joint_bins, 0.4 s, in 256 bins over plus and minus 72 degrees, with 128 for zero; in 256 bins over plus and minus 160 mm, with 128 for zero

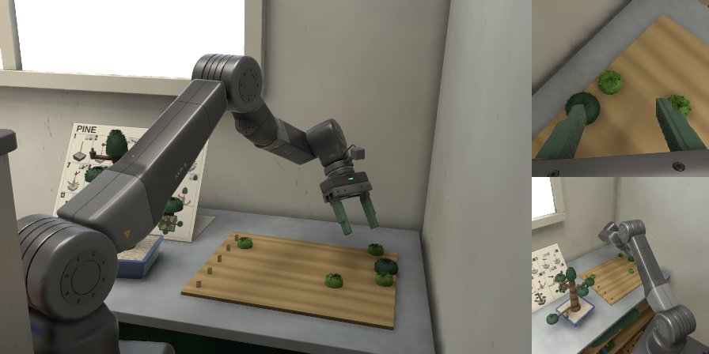R joints 29 68 45 -33 87 -57, 545 -465 122, -50 -35 -79, -58 81 1, 68. Torso joints 465. Base. Camera -518 -308 555, 95 5 -29, 6 -100 2

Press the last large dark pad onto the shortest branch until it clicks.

134 146 97 127 136 118 159 128 128 128 128
